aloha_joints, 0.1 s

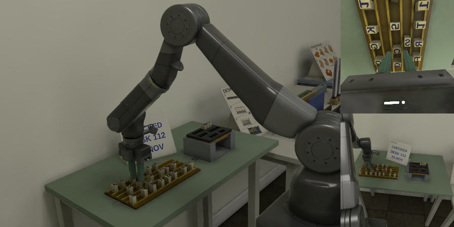R joints -16 58 74 0 48 104, 630 97 55, 0 0 -100, -100 -4 0, 27. Torso joints 504. Base. Camera -202 784 609, 66 -69 -30, -73 -68 -6
[-0.281, 1.006, 1.292, 0.000, 0.841, 1.816, 0.24, 0.504, 0.000, 0.000, 0.000]

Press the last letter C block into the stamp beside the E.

[-0.280, 1.005, 1.291, 0.001, 0.842, 1.815, 0.24, 0.504, 0.000, 0.000, 0.000]
